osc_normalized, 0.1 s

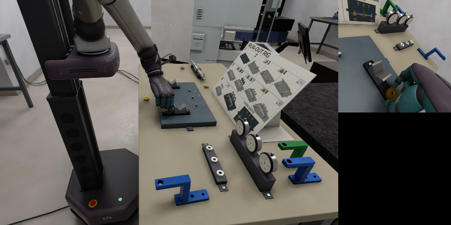R 321 -247 912, 2 1 -100, 38 -92 0, 17, tips 16 24 124, 15 68 126, 7 43 70, -10 41 63, -22 40 57. Base. Camera 197 -904 1331, 17 82 -55, 98 -18 4

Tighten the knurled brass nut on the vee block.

[0.000, 0.000, 0.000, 0.000, 0.000, 0.000, 0.74, -0.039, 0.018, 0.000, 0.034, -0.018, 0.000, 0.000, 0.000, 0.000, 0.000, 0.000, 0.000, 0.000, 0.000, 0.000, 0.000, 0.000, 0.000]
